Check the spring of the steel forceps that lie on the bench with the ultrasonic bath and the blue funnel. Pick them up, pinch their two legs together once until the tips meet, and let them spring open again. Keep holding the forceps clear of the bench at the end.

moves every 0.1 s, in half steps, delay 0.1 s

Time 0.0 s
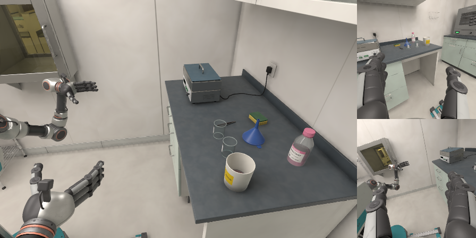C536 R425604333490507599598520509126t500425645i523574647m500574647r477574647e376661267 L367629486594507466466514407126t500576645i523426647m500426647r477426647e293705497

hold
Li500498499r500498499
Li500490495r500490495
Li500486493r500486493
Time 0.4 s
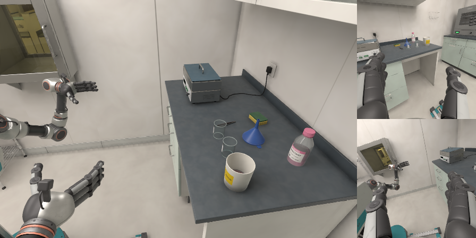C536 R425604333490507599598520509126t500425645i523574647m500574647r477574647e376661267 L367629486594507466466514407126t500576645i523425646m500426647r477425646e293705497

Li500480489r500480489
Li500484491r500484491
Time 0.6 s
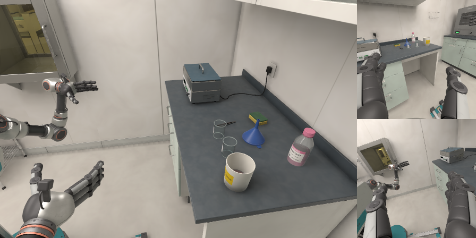C536 R425604333490507599598520509126t500425645i523574647m500574647r477574647e376661267 L367629486594507466466514407126t500576645i523413640m500426647r477413640e293705497

Li500487491r500487491
Li500491492r500491492
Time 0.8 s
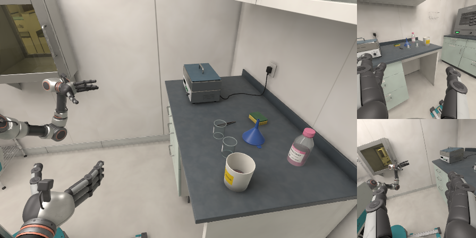C536 R425604333490507599598520509126t500425645i523574647m500574647r477574647e376661267 L367629486594507466466514407126t500576645i523405635m500426647r477405635e293705497

hold
hold
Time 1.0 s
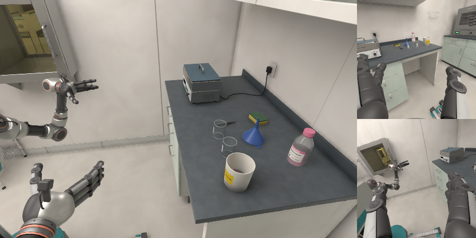C536 R425604333490507599598520509126t500425645i523574647m500574647r477574647e376661267 L367629486594507466466514407126t500576645i523400631m500426647r477400631e293705497

Ri500503499r500503499
Ri500511495r500511495 Li500499500r500499500
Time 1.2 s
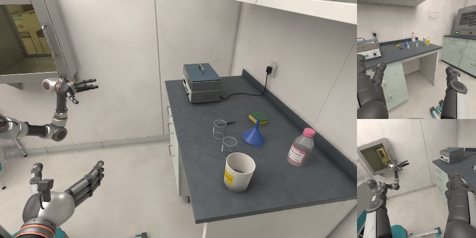C536 R425604333490507599598520509126t500425645i523574647m500574647r477574647e376661267 L367629486594507466466514407126t500576645i523398629m500426647r477398629e293705497

Ri500517491r500517491
Ri500520489r500520489
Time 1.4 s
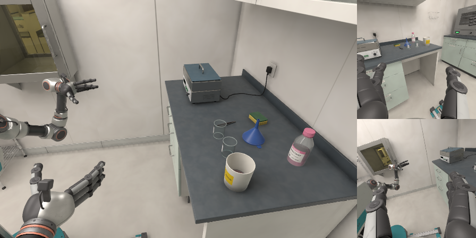C536 R425604333490507599598520509126t500425645i523582643m500574647r477582643e376661267 L367629486594507466466514407126t500576645i523397628m500426647r477397628e293705497

hold
Ri500513490r500513490
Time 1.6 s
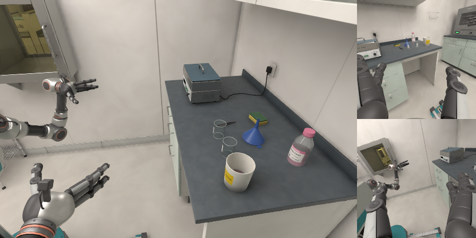C536 R425604333490507599598520509126t500425645i523592638m500574647r477592638e376661267 L367629486594507466466514407126t500576645i523397629m500426647r477397629e293705497

Ri500507494r500507494
Ri500504497r500504497
hold
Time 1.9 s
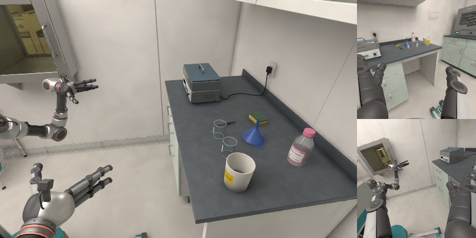C536 R425604333490507599598520509126t500424645i523598634m500574647r477598634e376661267 L367629486594507466466514407126t500576645i523398629m500426647r477398629e293705497

R500496500i500504496r500504496 L500496500
R500486500i500503497r500503497e500486500 L500486500e500486500
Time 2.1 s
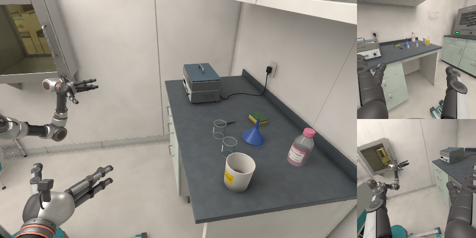C536 R425604333490507599598520509126t500424645i523600632m500574647r477600632e376661267 L367629486594507466466514407126t500576645i523398629m500426647r477398629e293705497

R500474500e500474500 L500474500e499474498
R500462500e500462500 L500462500e500462500
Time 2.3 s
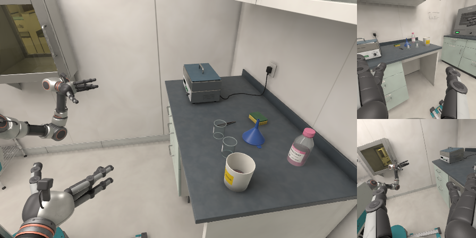C536 R425602333490507599597520509126t500424645i523601630m500574647r477601630e376660267 L367628486594507466466514407126t500576645i523398629m500426647r477398629e293704498

R500454500e501454502 L500454500e501454506
R500450500e503452501 L500450500e503452508
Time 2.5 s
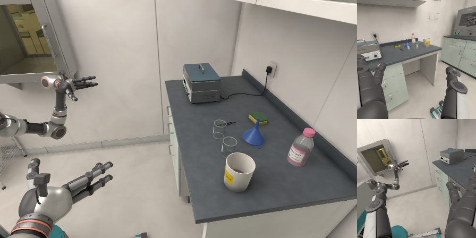C536 R425598333490507599597520509126t500424645i523602629m500574647r477602629e376656267 L367624486594507466466514407126t500576645i523398629m500426647r477398629e293700498

R500456500e500458500 L500456500e502456503
R500460500e500460500 L500460500e500460500
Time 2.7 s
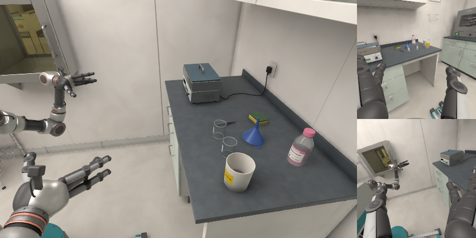C536 R425591333489507599598520509126t500424645i523602629m500574647r477602629e376648267 L367617487594507466466514407126t500576645i523398629m500426647r477398629e293692499

R500460500e500462500 L500460500e499462498
R500460500e500460500 L500460500e499460498
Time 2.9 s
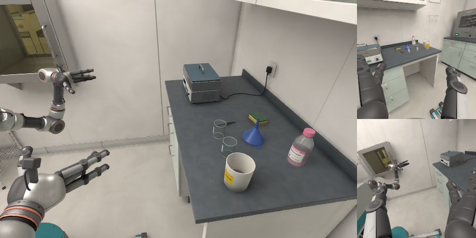C536 R425588333490507599598520509126t500424645i523602629m500574647r477602629e376646267 L367613487594507466466514407126t500576645i523398629m500426647r477398629e293690499

R500460500e499460498 L500460500e499460498
R500462500e499460498 L500462500e499462498
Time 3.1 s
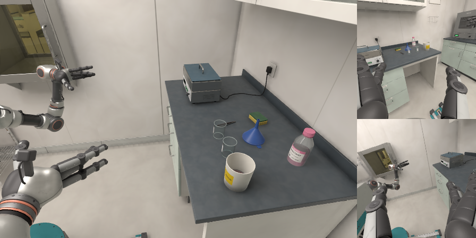C536 R425582333490507599598520509126t500424645i523602629m500574647r477602629e376639267 L367608487594507466466514407126t500576645i523398629m500426647r477398629e293683499

R500462500e500462500 L500462500e501462497
R500458500e500460500 L500458500e500460500
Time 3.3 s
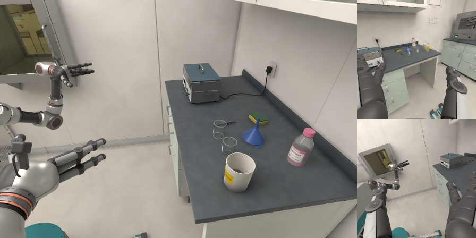C536 R425578333490507599598520509126t500424645i523602629m500574647r477602629e376635267 L367603487594507466466514407126t500576645i523398629m500426647r477398629e293678499

R500458500e500458500 L500458500e500458500
R500460500e500460500 L500460500e499460498
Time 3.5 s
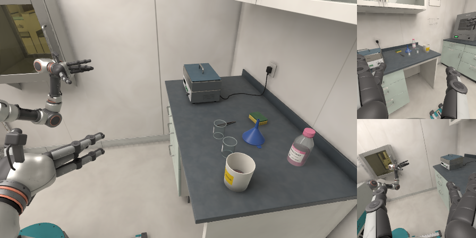C536 R425573333490507599598520509126t500424645i523602629m500574647r477602629e376630267 L367599487594507466466514407126t500576645i523398629m500426647r477398629e293674499

R500464500e499464498 L500464500e499464494
R500474500e496470498 L500474500e496472490
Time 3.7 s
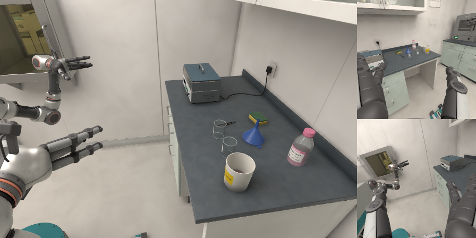C536 R425569333490507599598520509126t500424645i523602629m500574647r477602629e376626267 L367594487594507466466514407126t500576645i523398629m500426647r477398629e293669498

R500486500 L500488500e497486492
R500496500 L500496500
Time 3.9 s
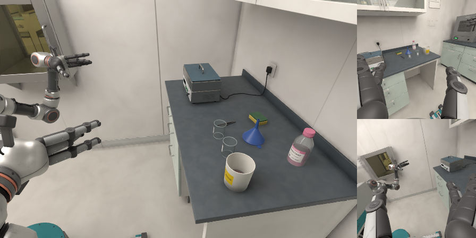C536 R425566333490507599598520509126t500424645i523602629m500574647r477602629e376624267 L367592487594507466466514407126t500576645i523398629m500426647r477398629e293668497

hold
hold
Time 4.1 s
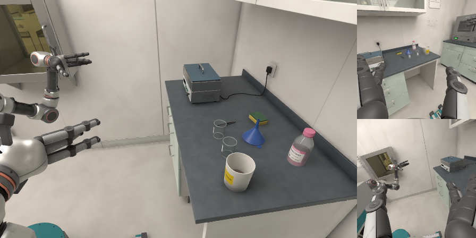C536 R425566333490507599598520509126t500424645i523602629m500574647r477602629e376624267 L367592486594507466466514407126t500576645i523398629m500426647r477398629e293668497

hold
hold
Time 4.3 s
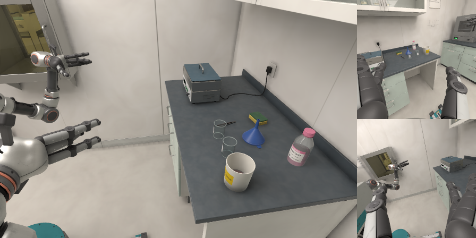C536 R425566333490507599598520509126t500424645i523602629m500574647r477602629e376624267 L367592487594507466466514407126t500576645i523398629m500426647r477398629e293668497

B502500500
B509500499
B518500499
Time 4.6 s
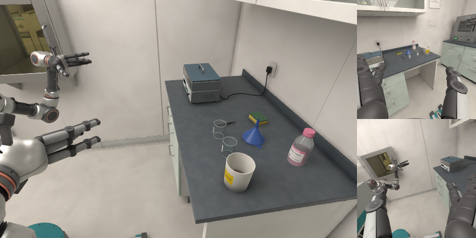C536 R425566333490507599598520509126t500424645i523602629m500574647r477602629e376624267 L367592486594507466466514407126t500576645i523398629m500426647r477398629e293668497

B527500498
B536501497
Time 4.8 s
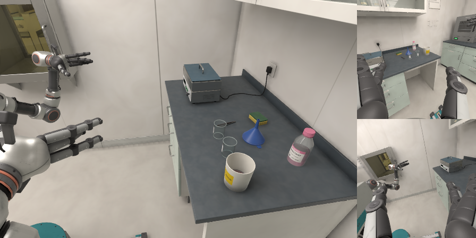C536 R430566334490507599598520509126t500424645i523602629m500574647r477602629e383624267 L372591487594507466466514407126t500576645i523398629m500426647r477398629e300668498

B544501497
B550500497
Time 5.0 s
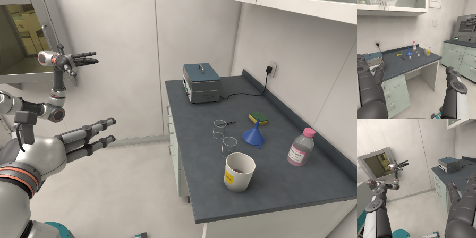C536 R438566334490507599598520508126t500424645i523602629m500574647r477602629e391624268 L382592488594507466465514407126t500576645i523398629m500426647r477398629e310668500

B555501496
B560502495
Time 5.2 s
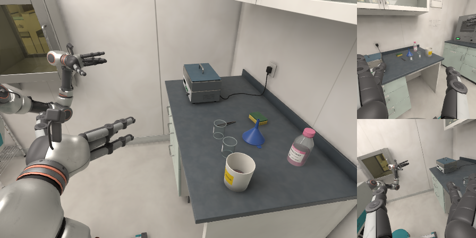C536 R447566335491507599598520508126t500424645i523602629m500574647r477602629e397624269 L390592489594507465465514407126t500576645i523398629m500426647r477398629e316668500

B564502495
B567502496
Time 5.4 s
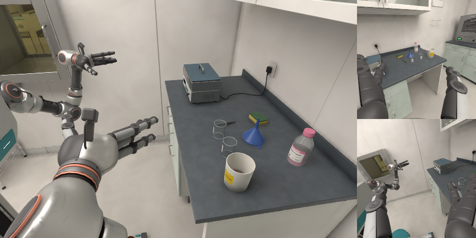C536 R459566336491507599598520507126t500424645i523602629m500574647r477602629e409624270 L404592490593507465464514408126t500576645i523398629m500426647r477398629e330668502

B568502496
B569502495
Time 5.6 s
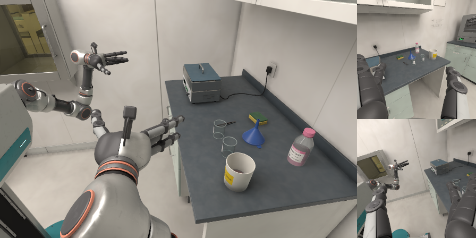C536 R478566338492507599598520506126t500424645i523602629m500574647r477602629e430624272 L424592492593507464463514408126t500576645i523398629m500426647r477398629e354668505

B568502495
B566503495
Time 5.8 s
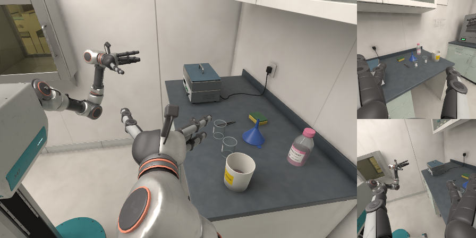C536 R489566338493507599598520506126t500424645i523602629m500574647r477602629e438624273 L436592493593507463463514408126t500576645i523398629m500426647r477398629e362668506

B562503495
B558503496
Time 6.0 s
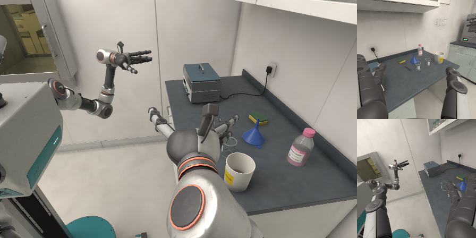C536 R504567339494507600598520505126t500424645i523602629m500574647r477602629e451624275 L452592495592507463462514409126t500576645i523398629m500426647r477398629e377668508

B552503497
B546502497
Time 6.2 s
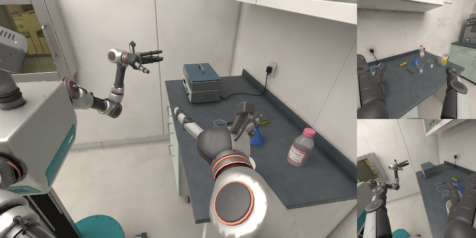C536 R519567341494507600598521504126t500424645i523602629m500574647r477602629e469624276 L469592496592507462461514409126t500576645i523398629m500426647r477398629e397668511

B539502497
B531502497
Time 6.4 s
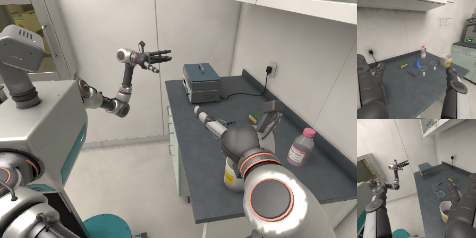C536 R529567341495507600598521504126t500424645i523602629m500574647r477602629e477624277 L479592497592507461461514409126t500576645i523398629m500426647r477398629e407668512

B523502498
B514501499
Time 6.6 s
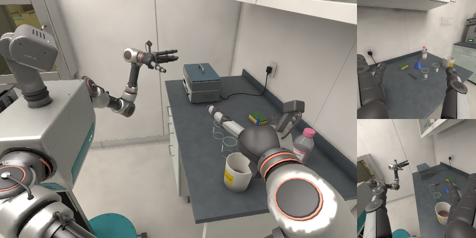C536 R535567342495507600598521503126t500424645i523602629m500574647r477602629e482624278 L486592498592507461460514409126t500576645i523398629m500426647r477398629e413668513

B506500500
hold
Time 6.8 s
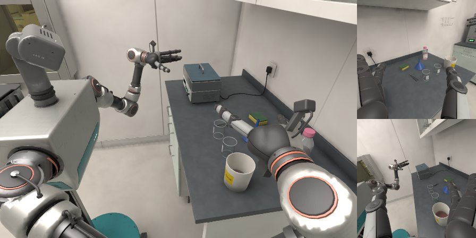C536 R538567342495507600598521503126t500424645i523602629m500574647r477602629e484624278 L489592498592507461460514409126t500576645i523398629m500426647r477398629e414668513

hold
hold
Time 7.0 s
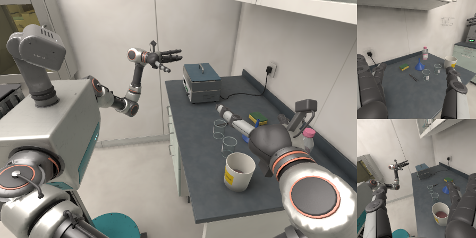C536 R537566342495507600598520503126t500424645i523602629m500574647r477602629e484624278 L488592498592507461460514409126t500576645i523398629m500426647r477398629e414668513

hold
hold
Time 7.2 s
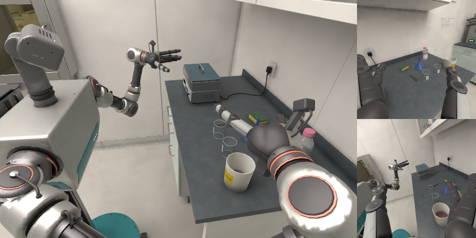C536 R537566342495507600598520503126t500424645i523602629m500574647r477602629e484624278 L488592498592507461460514409126t500576645i523398629m500426647r477398629e414668513

hold
hold
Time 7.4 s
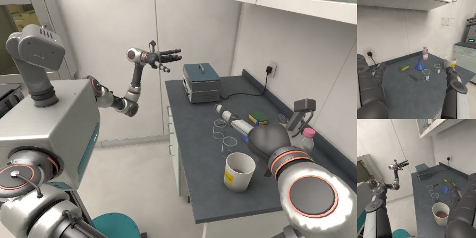C536 R537566342495507600598520503126t500424645i523602629m500574647r477602629e484624278 L488592498592507461460514409126t500576645i523398629m500426647r477398629e414668513

hold
hold
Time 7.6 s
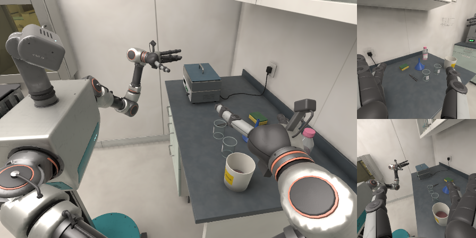C536 R537566342495507600598520503126t500424645i523602629m500574647r477602629e484624278 L488592498592507461460514409126t500576645i523398629m500426647r477398629e414668513

Rt500503500m500498500 L518502496500498507500t500497500m500503500
Rt500508500m500492500 L538504488500496514500t500492500m500509500
